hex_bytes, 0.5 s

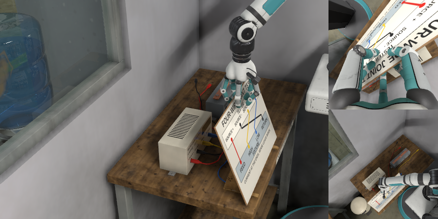R 219 798 1384, 0 100 0, -83 0 55, 43, tips 0 -30 146, 29 -9 147, 17 24 146, -17 23 146, -29 -8 147. Base. Camera 1069, -2 51 86, 100 5 0

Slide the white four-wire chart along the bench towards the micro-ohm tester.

8028067CC800800800BA4800800800800800800800800800800800800800800800800800800
